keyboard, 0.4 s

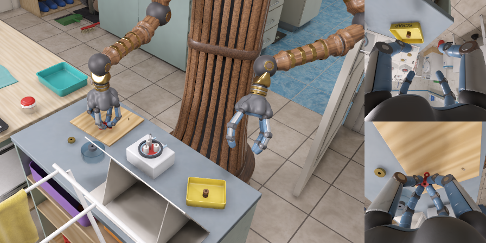R -265 1009 1165, 0 100 0, 97 0 -25, 18, tips 0 -21 178, 18 1 179, 0 17 175, -18 1 178. L 264 879 926, -21 76 -61, 77 52 38, 99, tips 0 59 179, 60 0 179, 0 -60 179, -59 0 178. Camera 1069, 3 64 76, 100 -5 0

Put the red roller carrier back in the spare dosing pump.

R> d53 r51 s43 q1 x15 thumb 0 1 0 index -4 -1 -1 middle 0 -3 -1 ring 4 0 -2
